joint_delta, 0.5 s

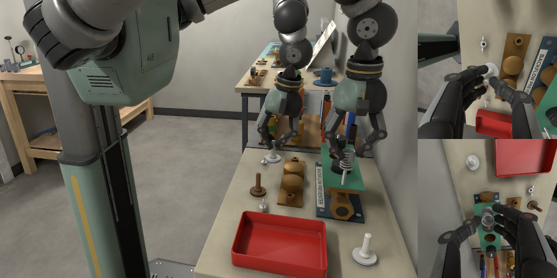R joints 119 15 -126 88 -63 30 -19, 581 -105 173, -2 1 -100, -100 0 2, 23, tips 0 -20 145, 23 18 146, 0 20 147, -23 18 146. L joints 112 15 -117 110 -62 22 4, 419 44 105, -17 0 -99, 99 0 -17, 8, tips 0 12 144, 23 -8 145, 0 -13 147, -23 -8 145. Torso joints 764. Base. Camera 483 -725 468, -28 86 -42, 96 28 -5

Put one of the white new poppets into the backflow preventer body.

R500500500500500500500486t500503499i500500500m500495499r500500500 L535427446250470649323492t500494498i500500500m500508497r500500500 B500500500
